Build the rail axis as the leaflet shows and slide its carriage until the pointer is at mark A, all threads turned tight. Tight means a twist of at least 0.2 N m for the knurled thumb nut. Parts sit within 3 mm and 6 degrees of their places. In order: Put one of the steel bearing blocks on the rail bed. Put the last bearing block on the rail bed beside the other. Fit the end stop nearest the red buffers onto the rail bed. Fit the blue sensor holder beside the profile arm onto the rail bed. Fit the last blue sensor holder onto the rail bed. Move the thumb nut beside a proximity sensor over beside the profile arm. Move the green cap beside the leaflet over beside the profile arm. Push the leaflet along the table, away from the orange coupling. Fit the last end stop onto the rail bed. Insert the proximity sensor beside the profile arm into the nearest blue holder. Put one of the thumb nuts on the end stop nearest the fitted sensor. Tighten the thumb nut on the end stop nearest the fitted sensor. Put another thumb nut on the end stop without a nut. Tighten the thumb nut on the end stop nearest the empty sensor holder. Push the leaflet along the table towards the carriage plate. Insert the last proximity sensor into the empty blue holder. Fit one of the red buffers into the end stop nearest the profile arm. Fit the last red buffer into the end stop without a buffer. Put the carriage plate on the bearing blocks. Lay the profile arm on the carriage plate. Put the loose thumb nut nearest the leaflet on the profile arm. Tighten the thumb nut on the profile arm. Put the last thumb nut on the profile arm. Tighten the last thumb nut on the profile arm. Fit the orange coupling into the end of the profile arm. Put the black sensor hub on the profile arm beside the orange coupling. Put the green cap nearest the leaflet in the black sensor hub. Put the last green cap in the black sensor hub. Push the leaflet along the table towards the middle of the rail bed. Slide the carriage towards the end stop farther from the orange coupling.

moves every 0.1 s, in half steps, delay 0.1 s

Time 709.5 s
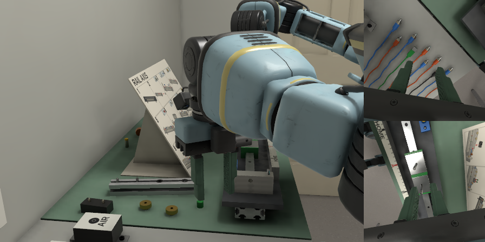C517 R541556479499600499401499517022e582498545 L510568383500600500592500538043e543525315

R550486613e601528568 L448546605501460502500e455512601
R548484615e605534561 L449546603501460502500
R546484614e602538549 L450544598501460502500
R547486611e597544538 L459538579501468502500
R544486606e592542529 L468524555501478502500
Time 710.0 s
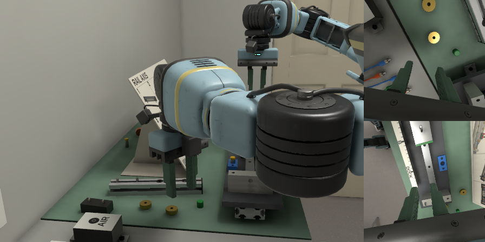C517 R554552510499600499401499517022e610506563 L496581410500600500572500570043e531529342

R536490585e570532517 L484514530501488502500
R526492561
R514494533
R504498513
hold
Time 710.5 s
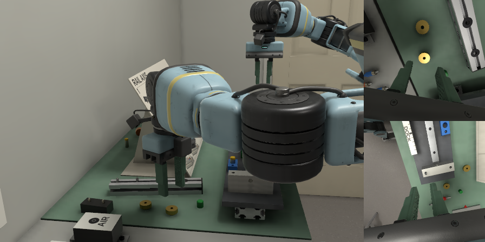C517 R562549530499600499401499517022e627514568 L491585418499600500564501577043e530531351

hold
L496518501
L496536501502498499500
L499548502
L498544501
